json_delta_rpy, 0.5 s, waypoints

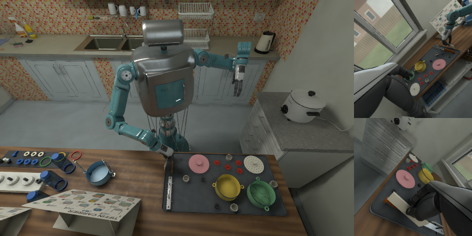R 436 -151 101, 0 -1 -100, 63 78 0, 0, tips 15 40 124, 21 53 125, 4 54 125. L 319 340 402, 0 0 -100, -88 48 0, 96, tips 15 12 123, 21 -106 124, 4 -106 125. Base. Camera 897 -279 991, -62 26 -74, 39 92 0

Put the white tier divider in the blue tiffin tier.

{"right": {"position": {"x": -89.5, "y": -177.0, "z": 25.8}, "rotation": {"roll": 0.1, "pitch": 0.6, "yaw": -34.2}, "thumb": {"thumb_x": 2.0, "thumb_y": 16.5, "thumb_z": -6.4}, "index": {"index_x": -1.1, "index_y": -11.6, "index_z": -4.9}, "middle": {"middle_x": 0.5, "middle_y": -5.5, "middle_z": -2.7}}, "left": {"position": {"x": 0.0, "y": 0.1, "z": 0.0}}, "base": {"forward": 0.3, "left": 0.1, "turn_left": 0.0}}
